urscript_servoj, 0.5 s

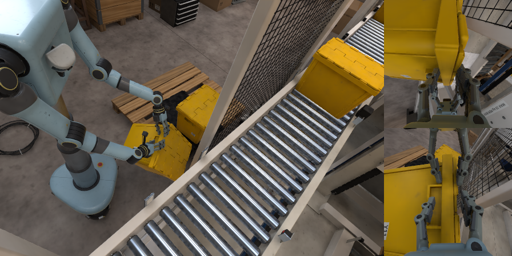R joints 18 -7 37 78 -40 40, 519 -5 911, 53 71 -47, 84 -34 43, 58. L joints 24 -9 49 22 -58 -125, 540 50 924, 25 -45 -86, 82 -37 44, 38. Torso joints 734. Camera 489 -727 2077, 16 58 -80, 98 -1 19
servoj([0.3164, -0.1200, 0.6459, 1.3677, -0.7021, 0.6897]) # right
rq_move(113) # right
servoj([0.4248, -0.1529, 0.8477, 0.3785, -1.0119, -2.1864]) # left
rq_move(163) # left
set_torso([0.734])

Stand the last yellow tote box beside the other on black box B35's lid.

servoj([0.0950, -0.0830, 1.0931, 1.1663, -0.8090, 0.9855]) # right
servoj([0.4140, -0.1523, 0.8779, 0.3784, -1.0282, -2.1822]) # left
rq_move(255) # left
